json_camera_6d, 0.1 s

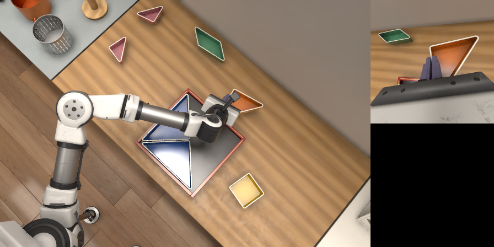R 148 -85 1082, 36 -44 82, 86 49 -11, 3. Base. Camera 1149, 0 -23 -97
{"arm": {"position": [0.148, -0.085, 1.082], "rotation": [0.354, -0.749, -0.561, 0.862, 0.493, -0.114], "gripper": 0.003}, "base": [0.000, 0.000, 0.000]}

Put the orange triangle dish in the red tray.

{"arm": {"position": [0.151, -0.073, 1.079], "rotation": [0.492, -0.644, -0.586, 0.708, 0.688, -0.160], "gripper": 0.000}, "base": [0.000, 0.000, 0.000]}
